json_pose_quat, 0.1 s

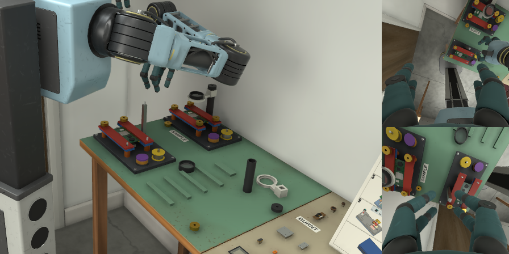R 417 -80 211, 0 0 -100, -100 5 0, 33, tips 18 -25 131, 19 24 131, -19 25 131, -19 -25 131. L 397 107 438, 0 0 -100, 0 -100 0, 112, tips 19 66 131, 19 -66 131, -19 -66 131, -19 66 131. Base. Camera -736 -825 759, 79 42 -45, 50 -86 8
{"right": {"position": [0.417, -0.080, 0.211], "rotation": [0.000, 0.690, -0.723, -0.003], "gripper": 0.033, "thumb": [0.018, -0.025, 0.131], "index": [0.019, 0.024, 0.131], "middle": [-0.019, 0.025, 0.131], "ring": [-0.019, -0.025, 0.131]}, "left": {"position": [0.397, 0.107, 0.438], "rotation": [0.000, 1.000, 0.000, -0.001], "gripper": 0.112, "thumb": [0.019, 0.066, 0.131], "index": [0.019, -0.066, 0.131], "middle": [-0.019, -0.066, 0.131], "ring": [-0.019, 0.066, 0.131]}, "base": [0.000, 0.000, 0.000]}

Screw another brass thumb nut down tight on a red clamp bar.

{"right": {"position": [0.471, -0.076, 0.203], "rotation": [-0.001, 0.821, -0.571, 0.001], "thumb": [0.018, -0.024, 0.131]}}
